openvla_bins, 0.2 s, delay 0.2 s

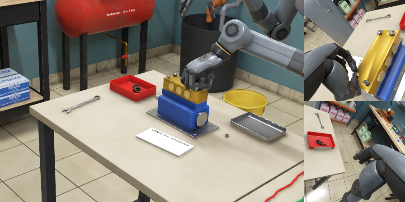R 178 -335 1960, -5 90 43, -100 -6 0, 96, tips 17 -13 122, 29 106 123, 6 107 125, -18 107 121. L 138 -33 1599, -5 90 44, 98 -4 20, 4, tips 17 -30 108, 25 -56 109, 6 -44 75, -13 -41 66. Base. Camera 787, 5 -90 -43

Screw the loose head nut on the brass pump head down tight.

128 128 128 128 128 128 255 128 128 128 128 128 128 128 128 128 128 128 128 128 128 129 124 197 160 0 128 128 128 128 128 127 128 128 127 128 128 128 128 128 128
